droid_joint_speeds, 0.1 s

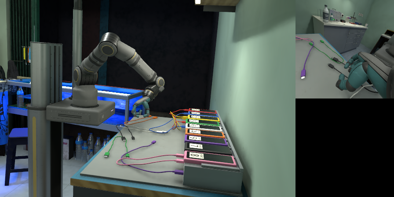R joints 45 47 58 113 114 -95 29, 390 -112 939, 24 -44 -87, -89 -46 -1, 11, tips 14 23 90, 14 56 92, 6 37 62. Torso joints 587. Base. Camera 618 -1346 1250, -16 97 -17, 98 17 6

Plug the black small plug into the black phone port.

[0.13, 0.25, -0.33, -0.01, -0.20, 0.20, 0.14, 0.86, 0.000, 0.000, 0.000, 0.000, 0.000, 0.000, 0.000, 0.000, 0.000, 0.001, 0.000, 0.000, 0.00]
